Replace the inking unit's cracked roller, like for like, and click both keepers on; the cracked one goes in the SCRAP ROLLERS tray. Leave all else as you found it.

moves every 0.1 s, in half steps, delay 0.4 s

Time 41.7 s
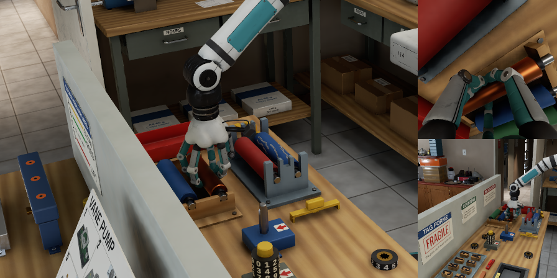C527 R485702601500600500406500466054t500488642i513489643m525539646r475539646l487489643e564582631

Ri505501500l495502500
Ri505501499l495501499
hold
hold
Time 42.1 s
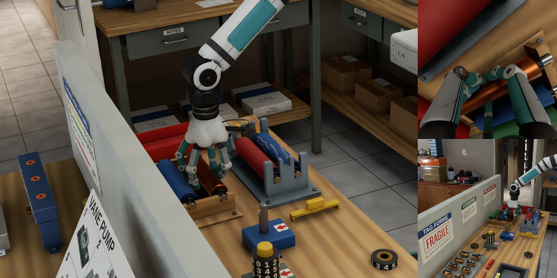C527 R485702602500600500406500466072t500483641i517487642m532548647r469548647l482487642e564582631

hold
R502476503i518492502r501500500l483492502
R502452503i518491502l483491502
R502436503t500499501i520492503m501500500r500499500l480492503
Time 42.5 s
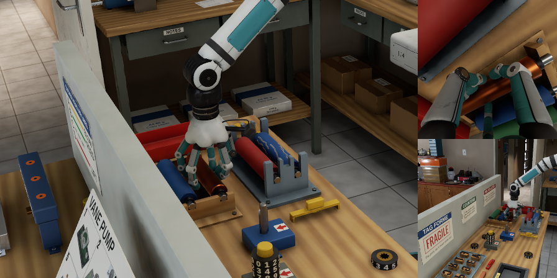C527 R485702602500600500406500466072t500484642i523487641m532549646r468549646l477487642e564582631

R505428503t500496503i526495502m502500500r498499500l475495502
R527428512498500507500t500495504i525498502r498499501l474497502
R556438522494500512500i518500501l481499501
R579460532494500515500t500497502i509501501m502500501r499500501l490501501
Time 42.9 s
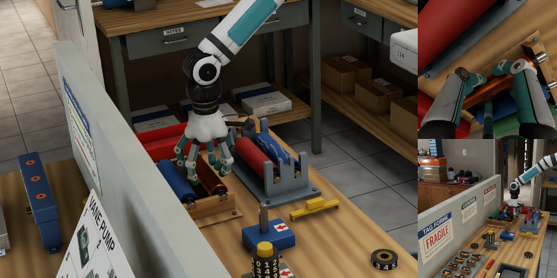C527 R485697602500600500406499466072t500484642i535482643m532549646r468549646l466482643e566579631

R590484536494500518500
R597498538493500521500
R605500539492500522500
R610502543490500523500
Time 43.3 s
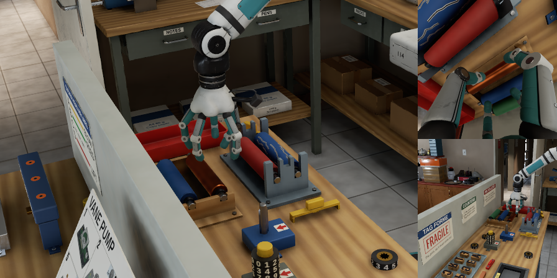C527 R488685603496600498406496466075t500480645i559478645m533548646r466548646l442478646e575566635

R614504545490500523500
R597514538492500522500
R559526523494500518500
R527536512496500514500
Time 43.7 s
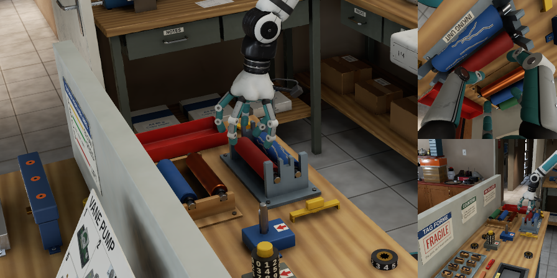C527 R507681610481598493408480467078t500478646i564479646m535549647r466548647l436479646e593549641

R515538509497500512500
R509542505496500514500
R502546503492500516500
R497544500492500516500
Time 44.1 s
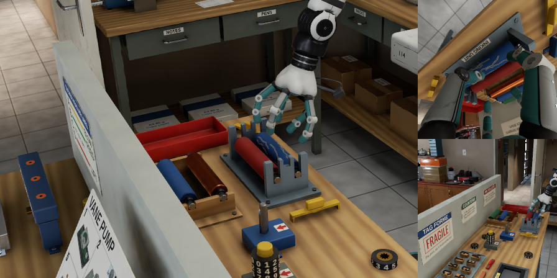C527 R529684618463592486414461469078t500478646i564479646m535548647r466548647l436479646e606542646

R490536497496500514500
R488528497496500511500
R488526497496500511500
R493516501496500508500
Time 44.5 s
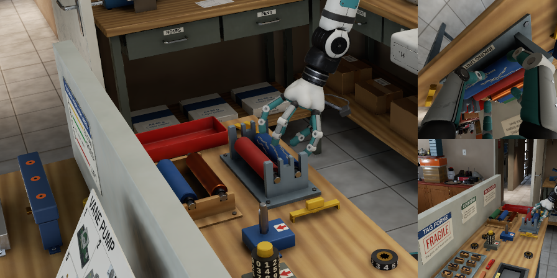C527 R531693618453587483418451470078t500478646i564479646m535549647r466548647l436479646e599546643

hold
R502498503
hold
hold
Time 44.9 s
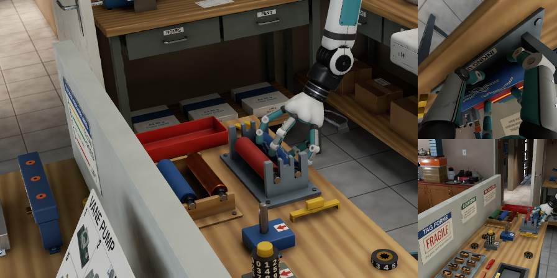C527 R528700617447582481423443472078t500478646i564479646m535548647r466548647l436479646e590552640

hold
R501500502
R501500502
R500500500
Rr499499499
hold
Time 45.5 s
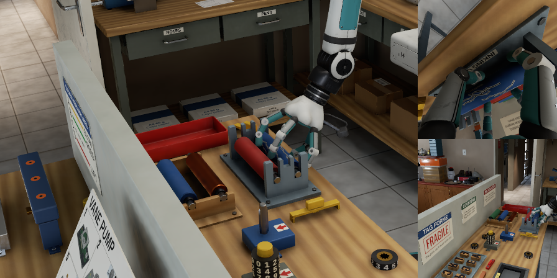C527 R527701617445581480424441472078t500478646i564479646m535548647r466548647l436479646e588553640

Rm500499499
Rt500499500i496501500m499498499r502498500l503501500
Ri493502500m497495500r504496500l507502500
Ri490503500m495493500r506493500l510503500
R502498503i489504500m493491500r507491500l511504500
Ri489504500m493490500r507490500l511504500
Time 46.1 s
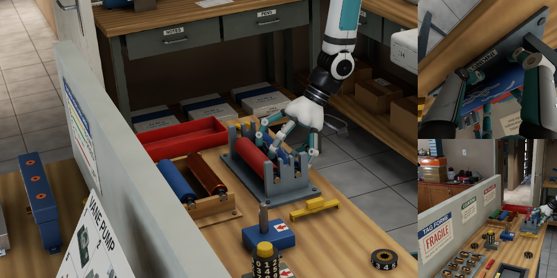C527 R527701617445581480424441472077t500478646i564479646m535548647r465547646l436479646e588553639

Ri489504500m493490500r504494500l511504500
Ri489504500m501501500r499501500l511504500
Ri489505500r498502500l511504500
Ri489505500l511505500
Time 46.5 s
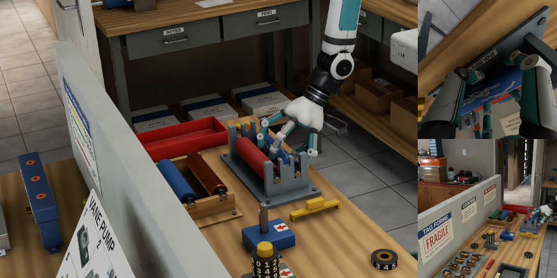C527 R527701617445581480424441472068t500477646i555482646m530542646r470542646l444482646e588553639

Ri489505500l511505500
Ri489505500l511505500
Ri488506500l512506500
Ri488506499m501499500l513506499
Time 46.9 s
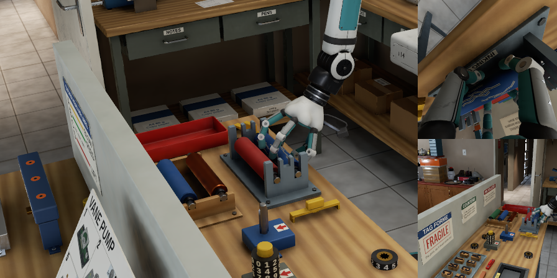C527 R527701617445581480424441472066t500477646i545484647m529541647r471542647l455484647e588553639

Ri487507499l513507499
Rt500503499i495505497m498495499r502495499l505505497
Rt500508496i489507493m492487497r508487497l510507493
Rt500514493i483509489m487479494r513479494l517510489
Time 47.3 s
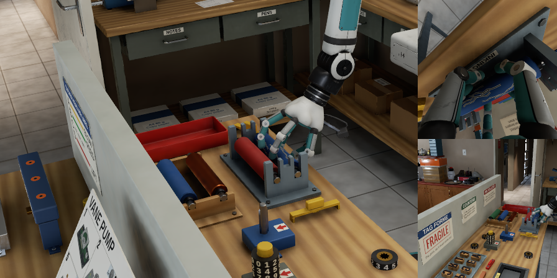C527 R527702617445581480424441472068t500477646i535486648m530543647r470543647l465486648e588553639

Rt500514492i480511488m485477493r515477493l520511488
Rt500509495i484512491
Ri491512495m488478493r512478493l510512494
Ri495511497l504512497
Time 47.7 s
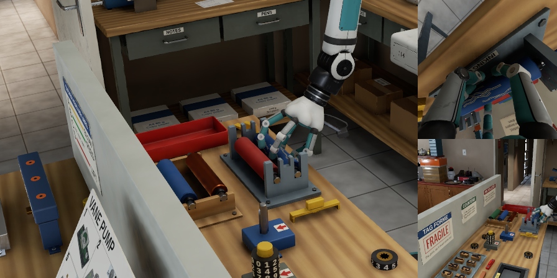C527 R527702617445581480424441472065t500480645i528487647m529542646r471543646l472487647e588553639

hold
Ri496512497r510477493l503513498
Ri496513497m490477493l503514497
hold
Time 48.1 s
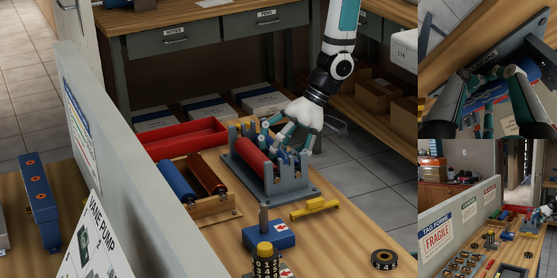C527 R527702617445581480424441472056t500486642i517486641m525540646r475540646l483486641e588553639

Ri496514497l503515497
Rt500508495i497514496
R502494503r509477492
Ri497515496m491476492l502516496
Rr509476492
Ri498516497l501517497
hold
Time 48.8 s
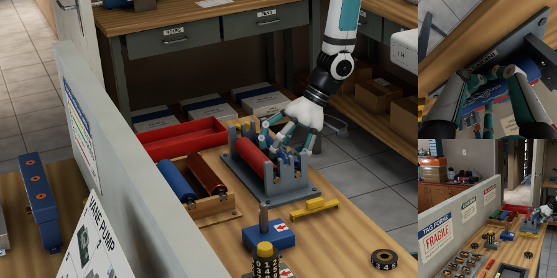C527 R527702617445581480424441472056t500486642i517486642m525540646r475540646l483486642e588553639

Rr508476492
R501484502500500500500m492475492r508475492l501518497
R501470502502500496500i498517497l500518497
R502452503504500489500i499517497
R502434503506500482500l500519497
R501428502507500479500i499518497m492474492
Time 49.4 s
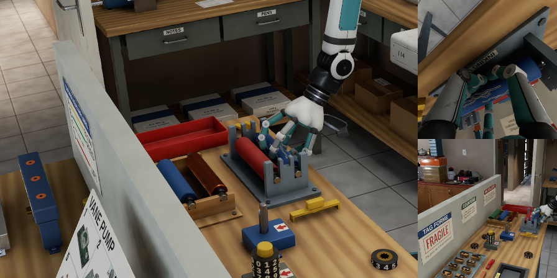C527 R527701617445581480424441472056t500486642i517486642m525540646r475540646l482487642e588553640

R500428503508500481500r507475492
R484438512511492481500m493475492l499519497
R466450524515480483500r506475492l499520497
R448468534516470488500i500519497m494474492
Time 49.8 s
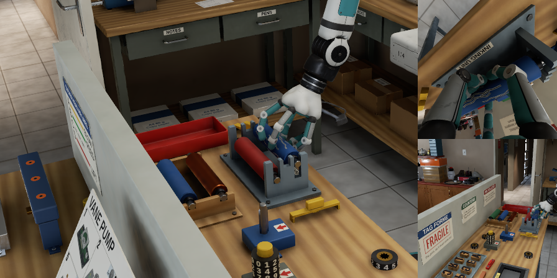C527 R527693617452586482419448471056t500486642i518486642m525540646r475540646l482487642e598546643

R441484542512464493500r506474492
R439494543509460495500
R433496548509456495500
R424496555509450495500
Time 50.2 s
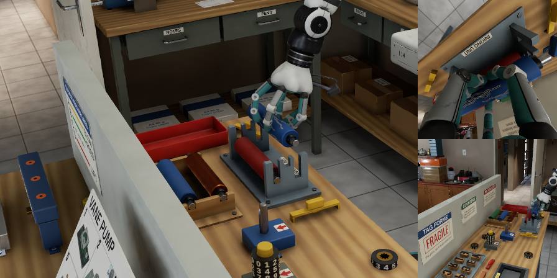C527 R525680619465593487415463461057t500486642i518487642m526540646r474541646l482487642e606542647

R416496559509444495500
R412496559512442496500
R410496561515442496500
R410496561515442496500m495473491
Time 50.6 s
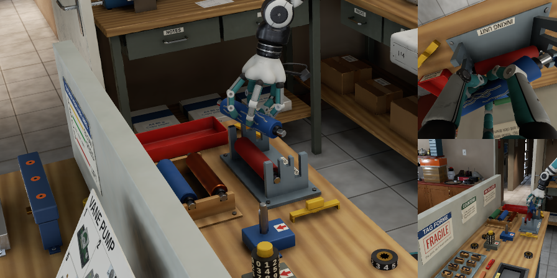C527 R511679628475596486429472435057t500486642i518487642m526540646r474541646l482487642e597546650

R412496559515442496500r505473491
R410494561515442496500
R412494559515444496500
R417494556515446496500
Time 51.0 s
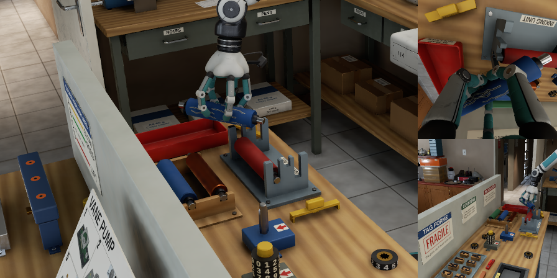C527 R492679641486598486462482410057t500486642i518487642m526540646r474541646l482487642e582555654

R423504548513450497500
R439528538509460498500
R460546527506474501500r505472491
R482546512503488500500
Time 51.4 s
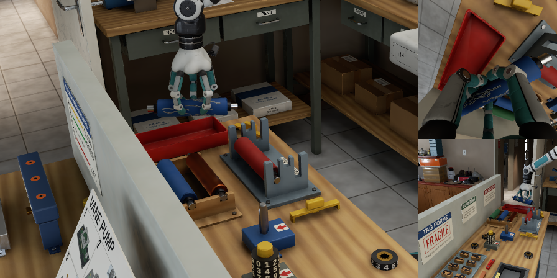C527 R476680653495599492498491400057t500486642i518487642m526540646r474541646l482487642e567570658

R496532501
R502514499
hold
hold
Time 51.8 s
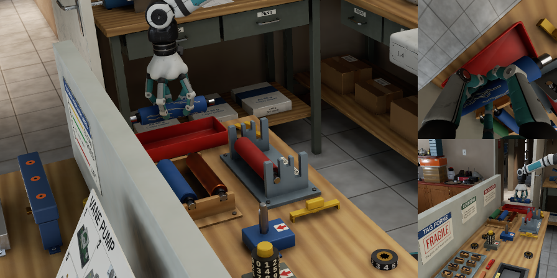C527 R461685663500600499531499405057t500486642i518487642m526540646r474541646l482487642e557589661

hold
hold
hold
R503496498
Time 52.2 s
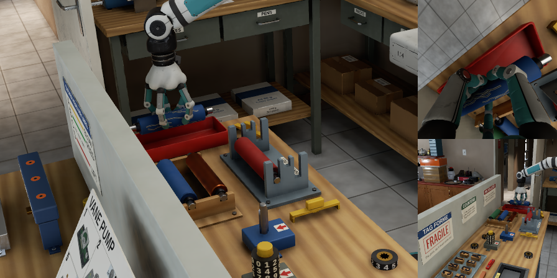C527 R459691664500600500534500406057t500486642i518487642m526540646r474541646l482487642e555592661

hold
R503494498
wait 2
R504510502
R507526505
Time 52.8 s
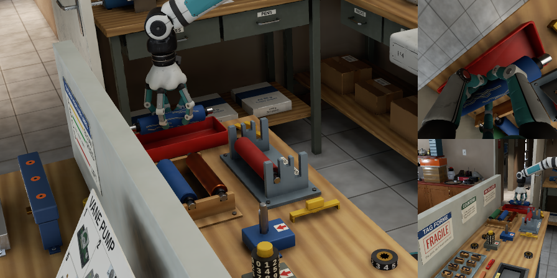C527 R459692664500600500534500406057t500486642i518487642m526540646r474541646l482487642e555592661

R507542505
R504546502
R503540500
R503524500
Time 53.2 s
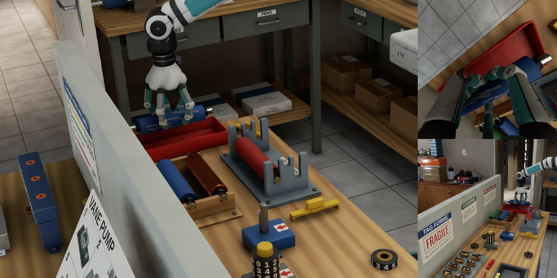C527 R459692664500600500534500406057t500486642i518487642m526541646r474541646l482487642e555593660

R503516500
R503514500
R502508499
hold
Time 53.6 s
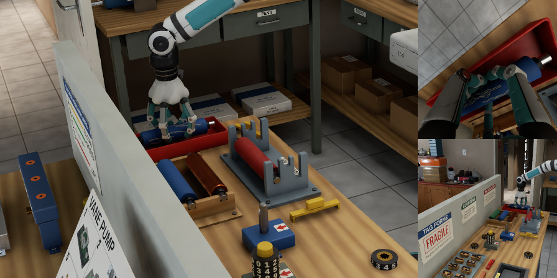C527 R460703664500600500534500406057t500486642i518487642m526541646r474541646l482487642e553598661

hold
Rt500497500i503505499m502499500r498499500l497505499
Rt500495500i504499499m505507500r495507500l496499499
Rt500494500m506507500r494508500
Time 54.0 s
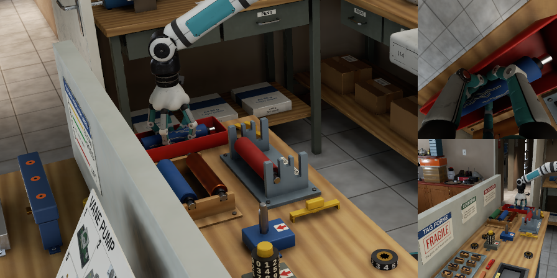C527 R460706664500600500534500406057t500487642i518487642m526540646r474541646l482487642e553600661

Rt500497500i504499499m507507500r493507500l496499499
Rt500501500i505498500m506506500l495499500
Rt500504500i506498501m503504500r498502500l494498501
Rt500506500i507497502m500501500r502499500l493497502
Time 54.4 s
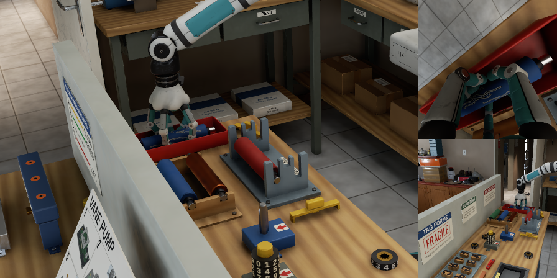C527 R460706664500600500534500406065t500483642i519487641m528545646r472545646l481487641e553600661

Rt500506500i508497502m495497500r503497500l492497502
R503500500t500501501i507498502m493495500l493497502
Rt500498500i507498501m495495500l493498501
Rt500495501i507498501m499498500r501498500l493498501
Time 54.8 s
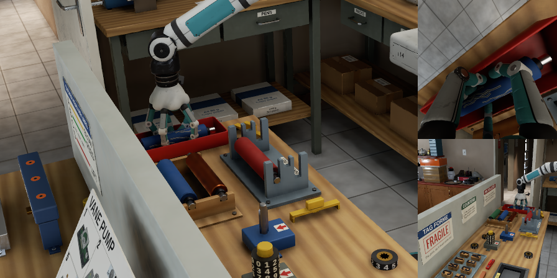C527 R460706664500600500534500406073t500485641i525485641m533549646r467549646l475485641e553600661

Rt500495500i507498501r501499500l493498501
Rt500495500i507498500l493498500
Rt500495500i507498500m501500500l493498500
Rt500497500i506498500l494498500
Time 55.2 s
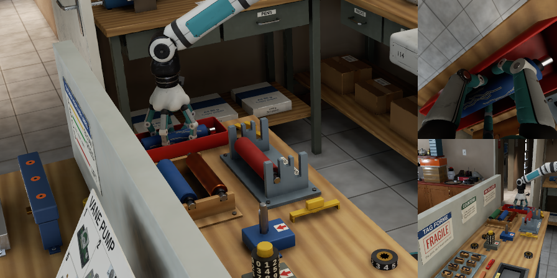C527 R460706664500600500534500406065t500486642i533482643m528545646r470547646l467482643e552600661

R503496500t500499501i518494499l482494499
R503478500t500502502i518494498m501501500l482494498
R503454500t500505502i518494498m501502500l482494498
R503434500t500501502i511499500m502501500r499500500l489499500
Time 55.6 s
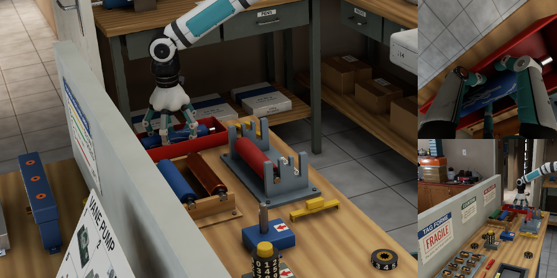C527 R460706664500600500534500406067t500483641i541480644m529545646r471545646l459480644e553600661

R502424496500502500500t500497502i506502502m502500500r498500500l494502502
R504426476500516500500t500494502i503504503l497504503
R507436451500532500500t500495502i501504503m502499501r498499501l499504503
R510460426499548498500t500496502i501503502
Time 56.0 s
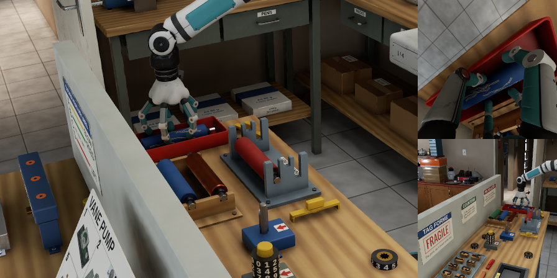C527 R460700664500600500534500406066t500485643i559474642m530546646r471545646l441474642e553597661

R511484410499558498500
R513496403500562500500i500501501r499500500l500501501
R513496403500564500500
R513496403500564500500
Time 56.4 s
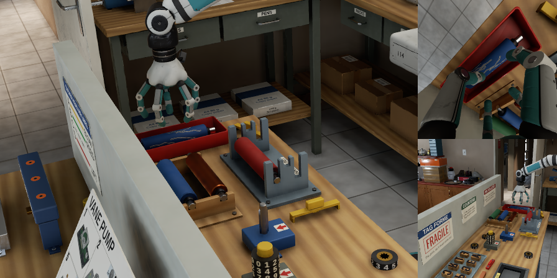C527 R460687659499600500522500403070t500480645i564477645m531545646r469545646l436477645e557588658

R513500403500564500500
R513500403500562500500
R512498406499562498500
R512496406497564500500
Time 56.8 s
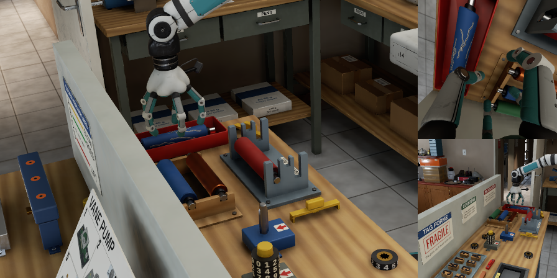C527 R463685636500600500471500404072t500478646i564479646m532545647r468545647l436479647e558586649

R512500406498564501500
R512508409500560500500
R511518420500552500500
R507530451498534501500
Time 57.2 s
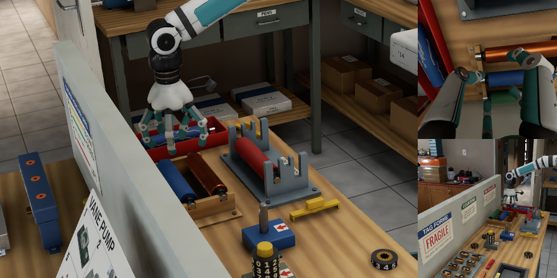C527 R464685617500600500435500424072t500478646i564479647m532545647r467545647l436479647e559589639

R504534479498516501500
R502520496497506500500
hold
R501496504500500500500
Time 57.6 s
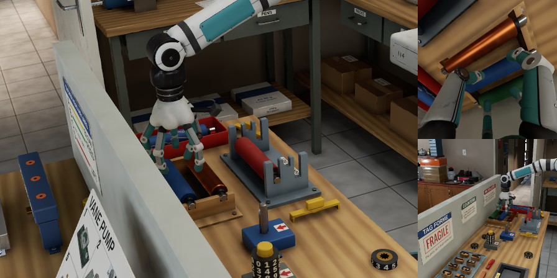C527 R467688596500600501408500462072t500478646i564479647m532545647r467545647l436479647e559595630

hold
hold
hold
hold
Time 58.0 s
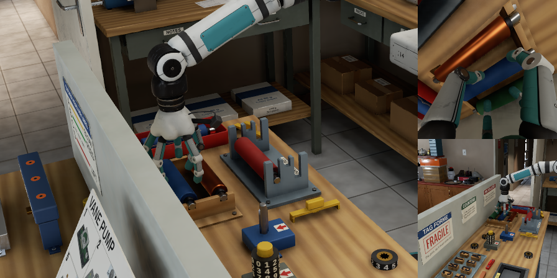C527 R467692595500600500406500466072t500478646i564479647m532545647r467545647l436479647e558598628

R501498504
R502498506
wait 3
R501512502
R501524502
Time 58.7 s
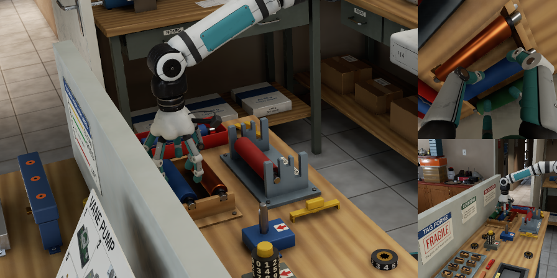C527 R467692595500600500406500466072t500478646i564479647m532545647r467545647l436479647e558598629

R501530502
R501526502
R501524502
R501520502
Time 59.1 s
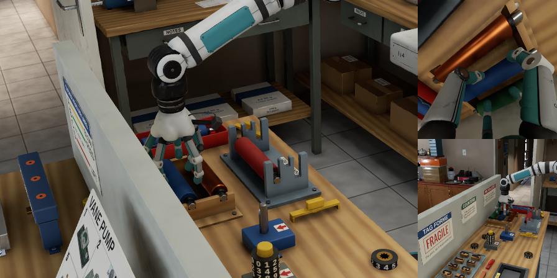C527 R467694595500600500406500466072t500478646i564479647m532545647r467545647l436479647e558598628

R502514503
hold
hold
hold
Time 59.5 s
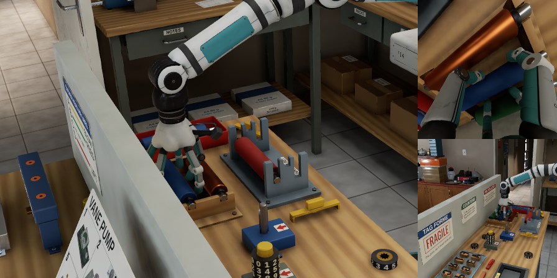C527 R466699595500600500406500466072t500478646i564479647m532545647r467545647l436479647e557602628

Rt500501500i497502500m498497500r502497500l503501500
Ri493503500m496494500r504494500l506502500
Ri490503500m494492500r506492500l509503500
Ri489503500m493491500r507491500l511504500
Ri489504500m493490500r507490500l511504500
Ri489504500m501501500r499501500l511504500
